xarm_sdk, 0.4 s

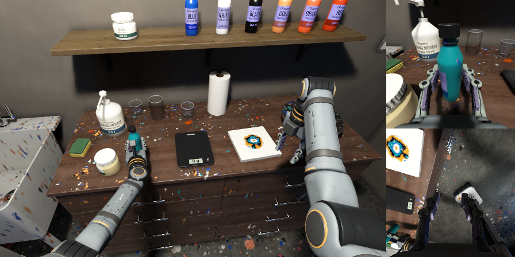R 649 -96 1125, 0 0 -100, -66 -75 0, 51. L 625 496 968, 79 59 -18, 60 -80 0, 48. Head 21 42. Camera 134 32 1621, 69 27 -67, 36 -93 0
right.set_servo_cartesian([648.7, -96.2, 1124.6, 179.8, -0.2, -41.0])
right.set_gripper_position(409)
left.set_servo_cartesian([625.1, 496.1, 968.4, -178.6, -79.8, 35.4])
left.set_gripper_position(383)
head.move(21.1, 42.0)

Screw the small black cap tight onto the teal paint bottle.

right.set_servo_cartesian([648.4, -96.4, 1124.7, 179.8, -0.2, -41.0])
left.set_servo_cartesian([625.3, 496.1, 1011.2, -178.3, -80.1, 35.2])
left.set_gripper_position(310)
